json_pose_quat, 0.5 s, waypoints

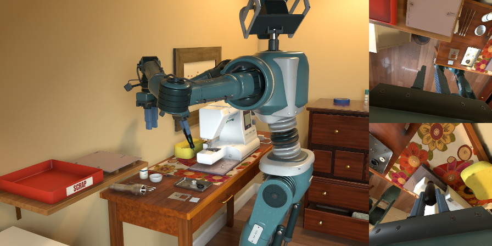R 508 -183 947, -27 -17 -95, 82 -56 -13, 25. L 357 329 1098, 0 0 -100, -1 -100 0, 23. Base. Camera -393 1389 1382, 49 -85 -21, -87 -50 -2
{"right": {"position": [0.508, -0.183, 0.947], "rotation": [0.012, 0.868, 0.470, -0.163], "gripper": 0.025}, "left": {"position": [0.357, 0.329, 1.098], "rotation": [0.001, -1.000, 0.003, -0.001], "gripper": 0.023}, "base": [0.000, 0.000, 0.000]}

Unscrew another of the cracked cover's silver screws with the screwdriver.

{"right": {"position": [0.507, -0.184, 0.942], "rotation": [0.012, 0.864, 0.476, -0.162], "gripper": 0.000}, "left": {"position": [0.357, 0.328, 1.098]}}
